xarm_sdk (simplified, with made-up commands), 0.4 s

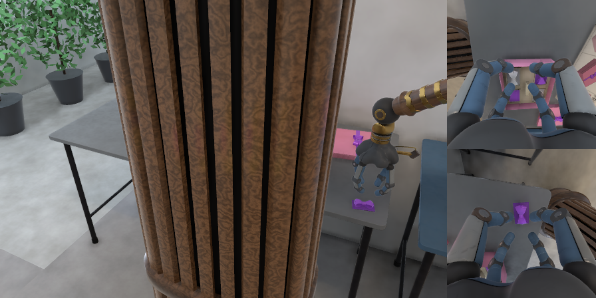R 500 -247 94, 0 0 -100, -80 60 0, 53, tips 0 -37 179, 37 0 179, 0 36 179, -37 0 179. L 600 205 160, 6 4 -100, 57 82 7, 52, tips 0 36 179, 36 0 179, 0 -36 179, -36 0 179. Base. Camera -610 -245 858, 76 39 -52, 43 -90 -3
right.set_servo_cartesian([500.2, -247.1, 93.9, 179.9, -0.2, -127.1])
right.set_gripper_position(232)
right.move_thumb(0.0, -36.6, 179.2)
right.move_index(36.7, -0.1, 178.7)
right.move_middle(-0.3, 36.3, 178.7)
right.move_ring(-36.8, -0.1, 178.5)
left.set_servo_cartesian([599.6, 204.7, 159.8, 176.3, 1.5, 144.8])
left.set_gripper_position(228)
left.move_thumb(0.0, 36.2, 178.8)
left.move_index(36.1, -0.2, 179.1)
left.move_middle(0.0, -35.9, 178.7)
left.move_ring(-35.9, 0.2, 178.7)
base.move(0.0, 0.0, 0.0)

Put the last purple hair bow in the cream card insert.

right.set_servo_cartesian([498.7, -239.1, 74.1, 180.0, -0.3, -124.1])
right.move_thumb(0.0, -36.5, 179.3)
right.move_index(36.0, -0.1, 178.6)
right.move_middle(-0.4, 36.1, 178.8)
right.move_ring(-36.1, 0.0, 178.4)
left.set_servo_cartesian([542.7, 285.9, 176.7, 178.6, 0.4, 144.9])
left.set_gripper_position(229)
left.move_thumb(0.0, 36.3, 178.8)
left.move_index(35.6, -0.2, 178.9)
left.move_middle(0.0, -36.4, 178.7)
left.move_ring(-36.8, -0.2, 179.4)
base.move(-0.1, 0.0, 0.0)
